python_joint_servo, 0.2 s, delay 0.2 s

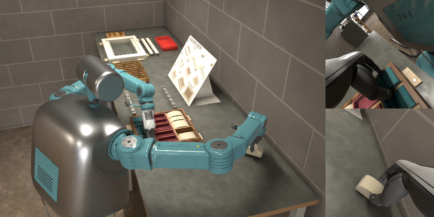R joints 114 60 -102 73 99 -51 -5, 657 -409 52, -1 0 -100, 96 29 -1, 20, tips 15 22 125, 16 71 126, 7 44 71. L joints 107 19 -88 113 110 -59 -29, 353 -50 60, 1 1 -100, 48 88 1, 34, tips 15 -13 124, 15 -78 126, 6 -45 63. Torso joints 176. Base. Camera -452 -1002 978, 59 62 -52, 72 -69 -2
right.servo_j([1.998, 1.045, -1.786, 1.279, 1.730, -0.895, -0.092])
right.gripper.move(0.020)
right.move_thumb(0.015, 0.022, 0.125)
right.move_index(0.016, 0.071, 0.126)
right.move_middle(0.007, 0.044, 0.071)
left.servo_j([1.873, 0.335, -1.536, 1.975, 1.918, -1.029, -0.514])
left.gripper.move(0.034)
left.move_thumb(0.015, -0.013, 0.124)
left.move_index(0.015, -0.078, 0.126)
left.move_middle(0.006, -0.045, 0.063)
torso.move(0.176)
base.move(0.000, 0.000, 0.000)

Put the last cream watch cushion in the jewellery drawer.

right.servo_j([2.093, 1.012, -1.768, 1.472, 1.772, -1.015, -0.069])
right.gripper.move(0.006)
right.move_thumb(0.016, 0.033, 0.123)
right.move_index(0.016, 0.059, 0.124)
right.move_middle(0.007, 0.044, 0.067)
left.servo_j([1.893, 0.335, -1.526, 1.973, 1.938, -1.037, -0.511])
left.gripper.move(0.039)
left.move_thumb(0.015, -0.009, 0.124)
left.move_index(0.015, -0.084, 0.125)
left.move_middle(0.006, -0.045, 0.070)
